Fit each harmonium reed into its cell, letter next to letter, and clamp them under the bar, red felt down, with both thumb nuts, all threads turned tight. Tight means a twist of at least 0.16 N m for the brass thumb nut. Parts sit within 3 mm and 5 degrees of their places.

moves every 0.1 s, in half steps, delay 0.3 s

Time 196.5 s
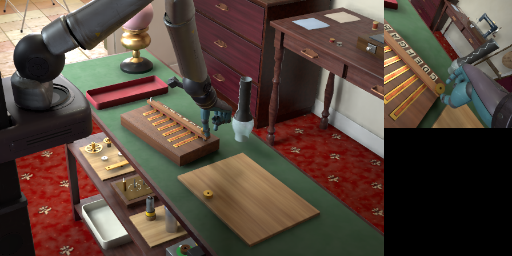C531 R521718611499600500557500582017t514524624i515569625m506543574r490540566l479539559e490586556

R518500458t502501500
R540500466t500501500
R546500487t499500500
R533500509
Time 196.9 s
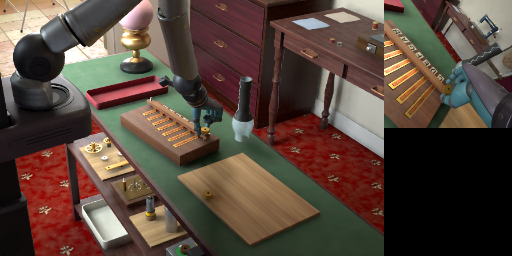C531 R516718610500600500557500582017t516525625i515570625m506543574r490540566l479539559e489584557

R507498533
R478498540
R457498530
R453498511
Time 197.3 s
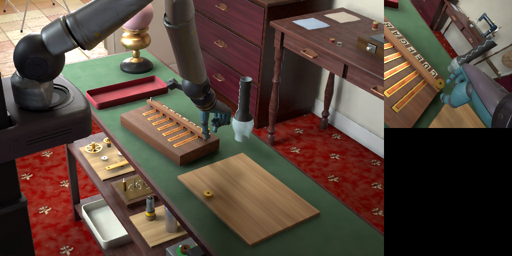C531 R522718608500600500557500582017t515525625i515569625m506543574r490540566l479539559e491586553

R465498486
R489498467t504503499
R518500458t501501500
R540500464
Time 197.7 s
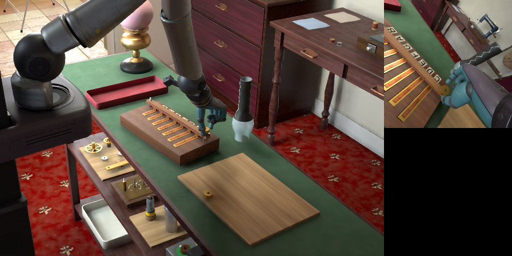C531 R518718613500600500557500582019t512523625i515569625m506543574r490540566l479539559e489584560

R544500484
R533498511
R505498533
R478498540
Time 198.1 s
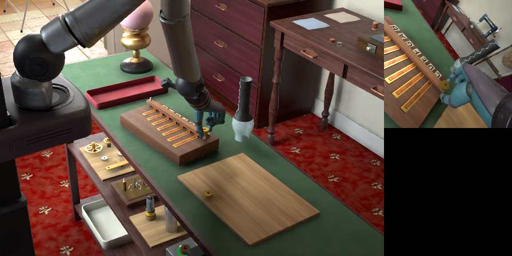C531 R519718608500600500557500582017t516525624i515570625m506543574r490540566l479539559e490584555

R459498530
R453498511
R465498486
R487500467t504502499
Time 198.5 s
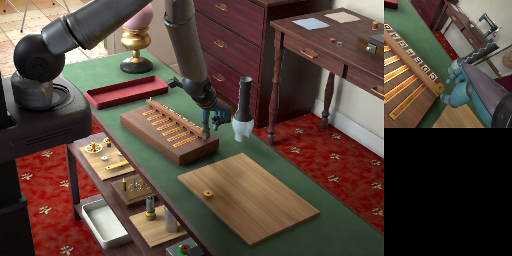C531 R521718611499600500557500582017t515525625i515569625m506543574r490540566l479539559e490586556

R520500458t501500499
R540500464
R544500486
R533498511
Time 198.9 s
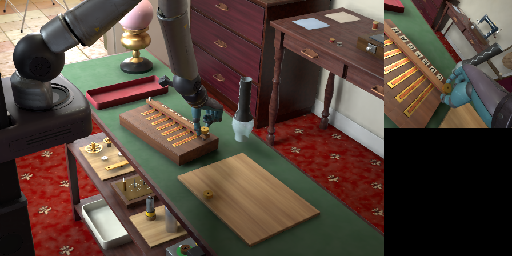C531 R516718611500600500557500582017t515525625i515570625m506543574r490540566l479539559e488583560

R507498533
R482498540
R475498530
R482498516
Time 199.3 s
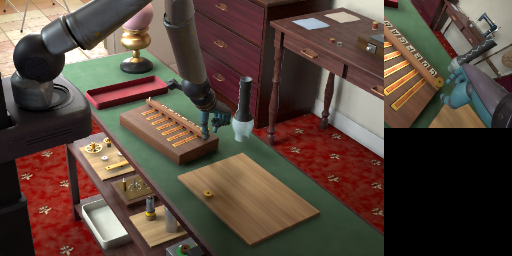C531 R522718608500600500557500582017t516524624i515569625m506543574r490540566l479539559e491586553

hold
Rt503503501
Rt504504501
Rt505504501
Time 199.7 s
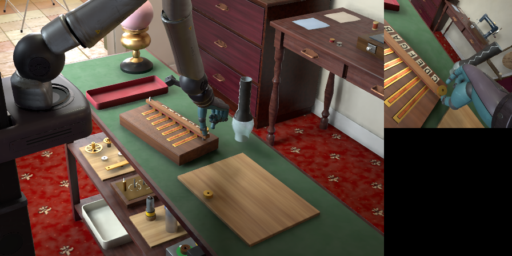C531 R520718613500600500557500582019t512522624i515569625m506543574r490540566l479539559e489585559

R488500501t506505500
R472500499
R466500499t506506499
R474498499
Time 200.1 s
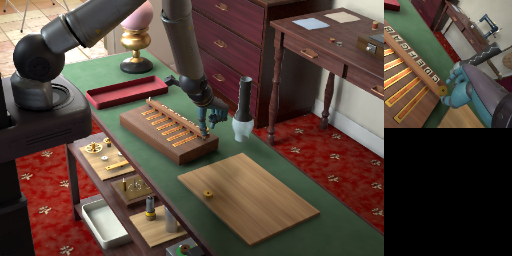C531 R520718613500600500557500582019t512522625i515569625m506543574r490540566l479539559e489585560

R488498499
Rt499499500
Rt498497500
Rt497497500
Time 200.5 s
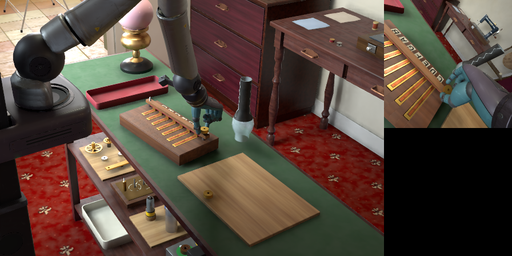C531 R515718613500600500557500582014t518527624i515569625m506543574r490540566l479539559e488584562

R498496498
R498486498
R498474500
R498466500
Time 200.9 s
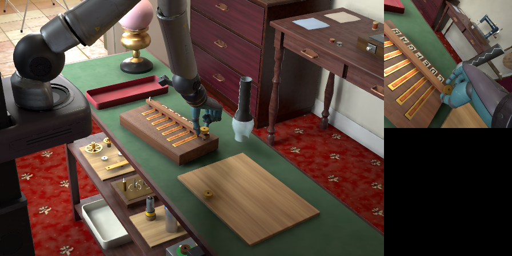C531 R515718613500600500557500582017t515525624i515569625m506543574r490540566l479539559e487584563

R498464498
R498476498
hold
hold
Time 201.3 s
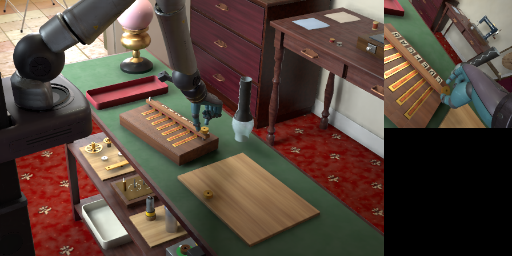C531 R515714613500600500557500582017t515525624i515569625m506543574r490540566l479539559e485580561

hold
R507506495
R511518491
R511528491
R505534494500500498500
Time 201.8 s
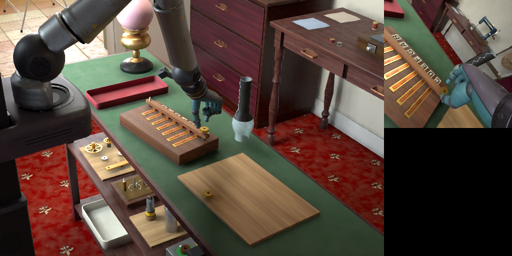C531 R515712613500600500557500582017t515525624i515569625m506543574r490540566l479539559e485579560

R502524496
hold
hold
R498500498
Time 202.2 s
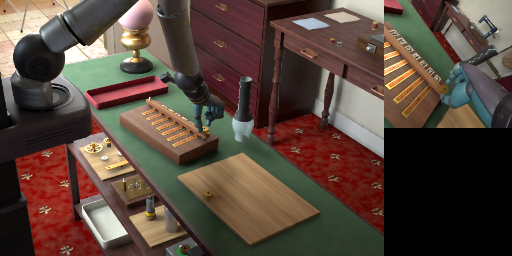C531 R517716612500600500557500582017t515525624i515569625m506543574r490540566l479539559e487582560

hold
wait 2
Rt500504500i500496500
hold
Rt500504500i500496500
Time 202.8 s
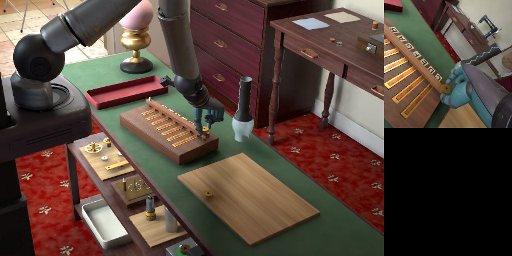C531 R517718612501600500557500582017t515525624i515569625m506543574r490540566l479539559e488584561

Rt500499500i500496500
Ri500496500
Rt500503499i500497499
Rt501509498i501494498m500500498r500501498l500500498
Rt501513497i501490497m500500497r500500497
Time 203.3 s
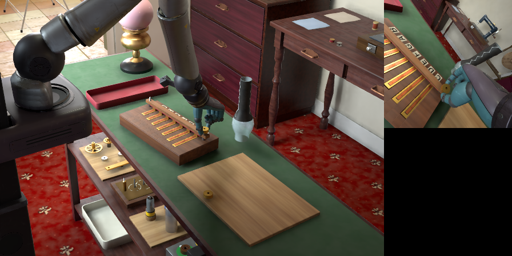C531 R517718612501600500557500582013t515526624i515565625m506543574r490540566l479539559e488584561

Rl501500497
Ri501490497m500500497r500500497
Rm500500497r500500497l501501497
Rt501507499i501493498m500500497
Rt501504499i501496499m500500497r500500497l500500498
Rm500500497r499501498l500501498
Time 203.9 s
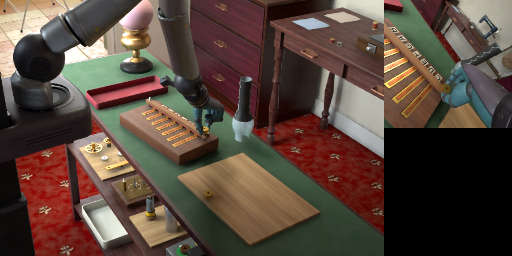C531 R517718612500600500557500582011t515528624i515564625m506544570r490540562l479539556e488584561

hold
Ri500496499m500500499r499502499l500501500
hold
hold
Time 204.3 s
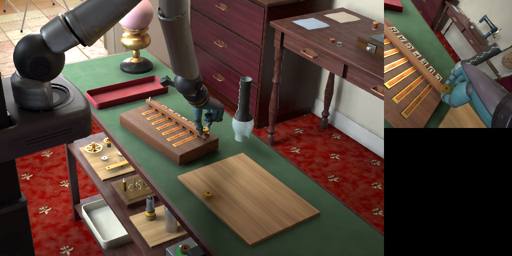C531 R517718612500600500557500582012t515527624i516564625m506544566r490541559l479541553e488584561

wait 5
Rt501506498i501494498m500500501r500500501l500500501
Rt500496500i500504500m500500502r500500502l500500502
Rt498495500i502505500m500500503r500499503
Rt493497500i507503500m500500503l501499502
Rt487502500i512498500m500500503r500500502l501499502
Rt484507500i514493500r500500502
Rt489508500i510492500m500500502l500500502
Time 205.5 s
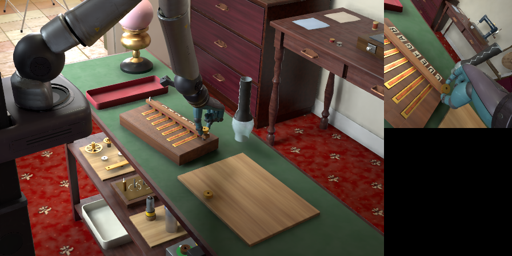C531 R517718612501600500557500582017t513524624i518568625m506544569r490541562l478541556e488584561

Rt498510500i503491499
Rt507512500i496489498r500500501
Rt510513499i492487497m500500501
Rt510506500i494492498r500500501
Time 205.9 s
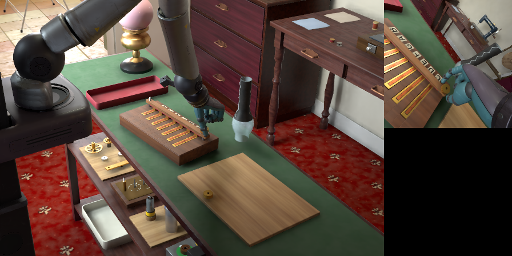C531 R517718612500600500557500582008t498530624i531562625m506544571r490541563l479540558e488584561

Rt510505499m500500501
Rt511506499i495493497l501500501
Rt511507498i494493496
Rt511508497i493493496r500500501
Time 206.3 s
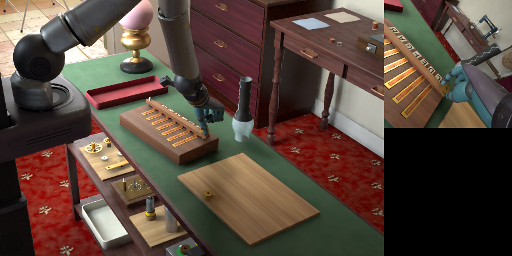C531 R517718612501600500557500582001t502535624i528557625m506544572r490541564l478540558e488584561

Rt511508497i493492496m500500501
Rt511510496i494491496
Rt510511496i496490496
hold
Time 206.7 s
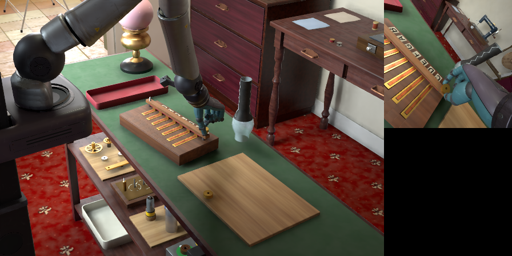C531 R517718612500600500557500582007t508530624i522562625m506544573r490541565l479540559e488584561

Rt502498500i498503500
Rt501495500i499506500
Rt500494500
Rt496496500i504504500
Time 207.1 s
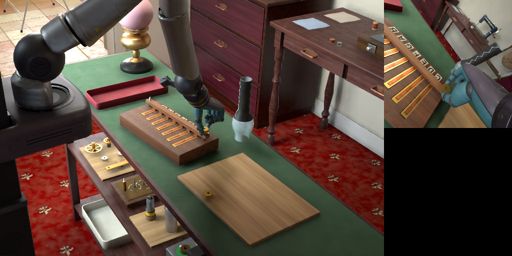C531 R517718612501600500557500582009t514529624i516563625m506544573r490541565l479540559e488584561

Rt489500500i510499500
Rt485505500i515495500
Rt486508500i513492500
Rt494509500i505491500
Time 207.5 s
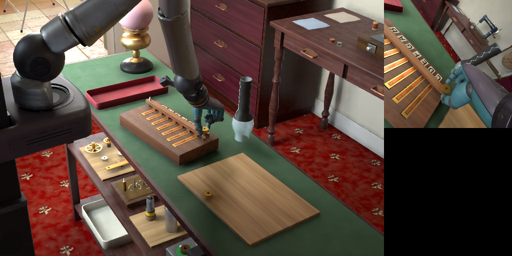C531 R517718612500600500557500582018t513523624i518569625m506544573r490541565l479540559e488584561

Rt503511499i497489498
Rt510513499i493487497
Rt512508499i494491497
hold
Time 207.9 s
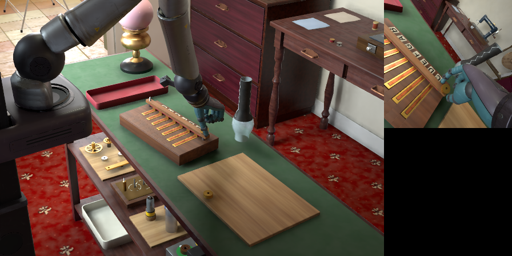C531 R517718612500600500557500582006t498531624i531560625m506544573r490541565l479540559e488584561

Ri495493497
Rt510506499i494493497
Rt511507498i494493496
Rt512507497i494493496
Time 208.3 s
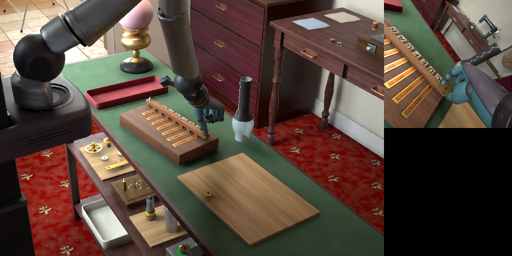C531 R517718612501600500557500582002t503534624i528558625m506544573r490541565l479540559e488584561

Rt512509497i494492496
Rt511510497i494491497
Rt510511497
Rt504498500i496502500
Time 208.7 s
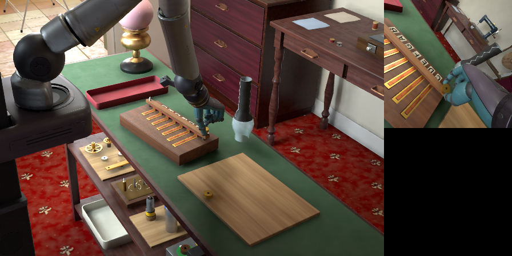C531 R517718612500600500557500582008t508530624i522562625m506544573r490541565l479540559e488584561

Rt502496500i498504500
Rt501494500i499506500
Rt498496500i502504500
Rt492499500i508501500
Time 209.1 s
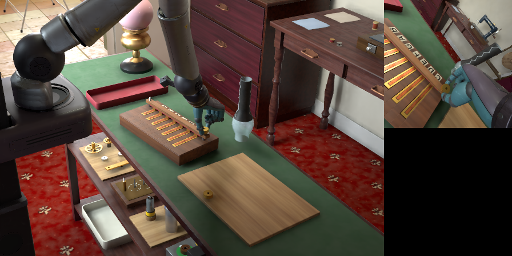C531 R517718612501600500557500582011t514528624i516564625m506544573r490541565l479540559e488584561

Rt486504500i513496500
Rt485508500i514493500
Rt491509500i509492500
Rt500510500i501491499
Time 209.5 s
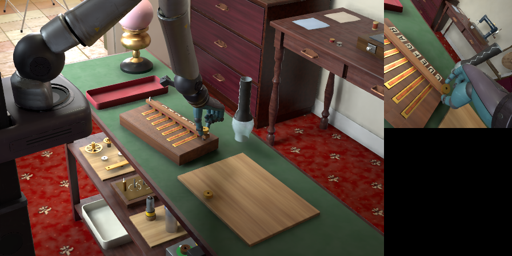C531 R517718612500600500557500582017t510524624i520568625m506544573r490541565l479540559e488584561

Rt508512499i494488497
Rt511512498i493487496
Rt510506499i494492497
Rt510506499
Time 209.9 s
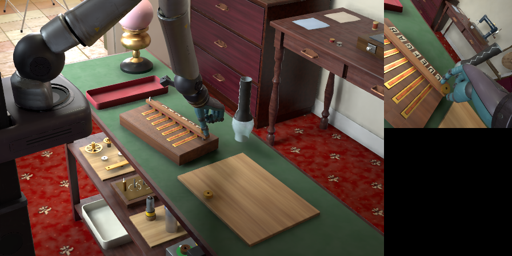C531 R517718612500600500557500582002t499534625i530558625m506544573r490541565l479540559e488584561

Rt510506499i494493497
Rt511507498i494493497
Rt512508497i494493496
Rt512509497i494492496
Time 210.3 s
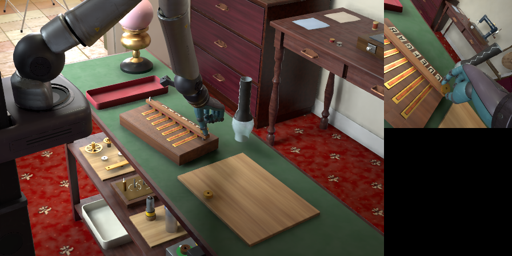C531 R517718612501600500557500582002t503534624i527558625m506544573r490541565l479540559e488584561

Rt512510496i495491496
Rt511511497i495490497
hold
Rt503498500i497503500
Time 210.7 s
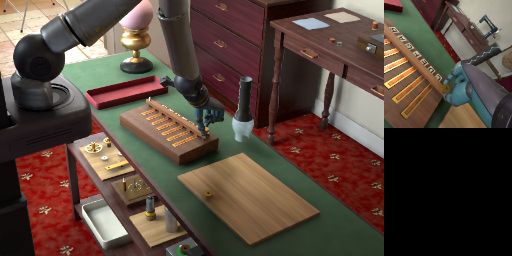C531 R517718612500600500557500582009t509529624i520563625m506544573r490541565l479540559e488584561

Rt501495500i499505500
Rt500495500i501505500
Rt495497500i506503500
Rt488501500i512499500
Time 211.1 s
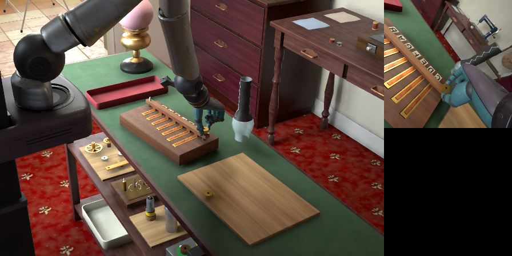C531 R517718612501600500557500582012t514527624i515565625m506544573r490541565l479540559e488584561

Rt485506500i515494500
Rt488509500i511492500
Rt496510499i504491499
Rt505512499i496489498
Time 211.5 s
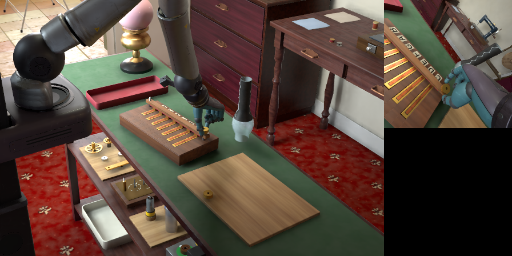C531 R517718612500600500557500582017t506524624i524568625m506544573r490541565l479540559e488584561

Rt510512499i493487497
Rt511507500i494491498
hold
Rt510506499i494493497
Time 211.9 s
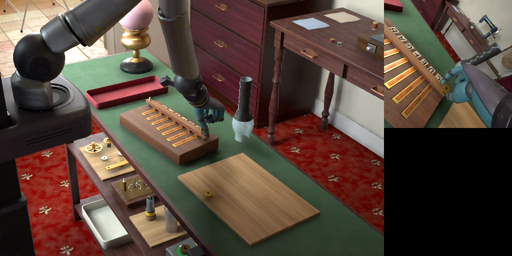C531 R517718612500600500557500582001t500535624i530558625m506544573r490541565l479540559e488584561

Rt511507498i494492496
Rt511507497i493492495
Rt512508497i494492496
Ri494491496
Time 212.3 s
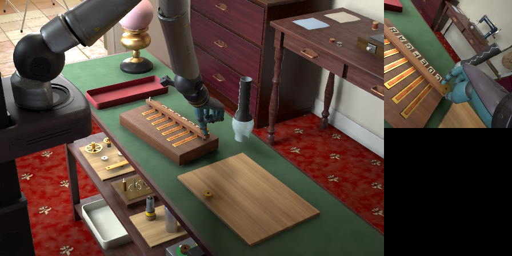C531 R517718612501600500557500582004t504533625i527559626m506544573r490541565l479540559e488584561

Rt510511497i495490497
hold
Rt503498500i497502500
Rt501495500i498505500
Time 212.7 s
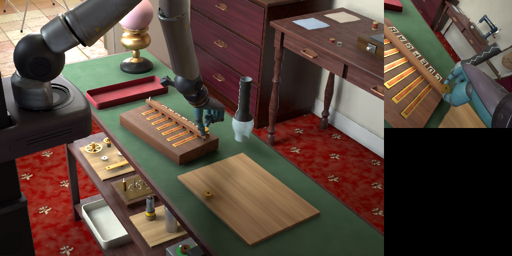C531 R517718612501600500557500582009t511529624i519562625m506544573r490541565l479540559e488584561

Rt500494500i499506500
Rt497496500i503504500
Rt491500500i510500500
Rt485505500i514495500
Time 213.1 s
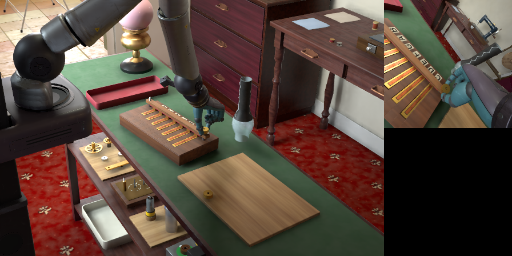C531 R517718612500600500557500582015t514525624i515567625m506544573r490541565l479540559e488584561

Rt486508500i514493500
Rt492509499i507492499
Rt502510499i499490498
Rt509512499i494487497
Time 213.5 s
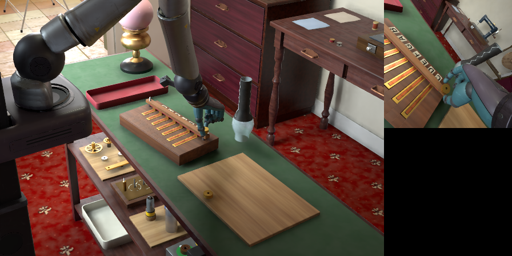C531 R517718612500600500557500582014t503526625i527566626m506544573r490541565l479540559e488584561

Rt510511499i493488497
Rt510506500i495493498
Rt510505499i495493497
Rt511505499i494494497
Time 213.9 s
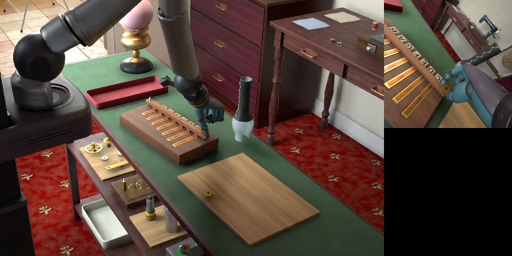C531 R517718612501600500557500582000t501535624i529556624m506544573r490541565l479540559e488584561

Rt511506498
Rt511507497i493493496
Rt512509497i494492496
Ri494491496
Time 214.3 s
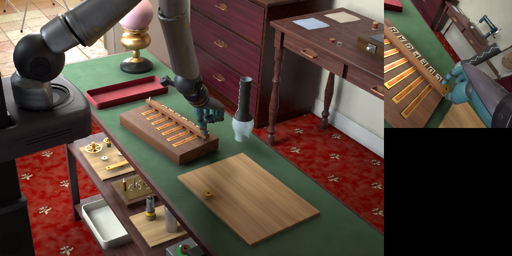C531 R517718612501600500557500582004t504533624i526559625m506544573r490541565l479540559e488584561

Rt510511497i496490497
hold
Rt503497499i498504500
Rt501494500i499506500
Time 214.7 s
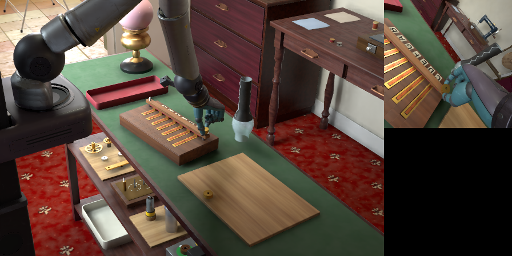C531 R517718612500600500557500582009t512529624i518563625m506544573r490541565l479540559e488584561

R498500500t499494500i501506500
Rt493497500i506503500
Rt487503500i512497500
Rt484507500i514493500
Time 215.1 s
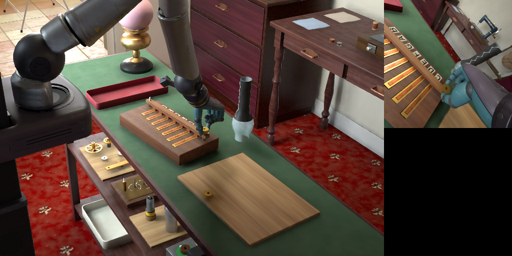C531 R517718612500600500557500582016t514524624i516568625m506544573r490541565l479540559e488584561

Rt489509500i510492500
Rt498510499i502491499
Rt507512499i496489498
Rt511512498i493487496
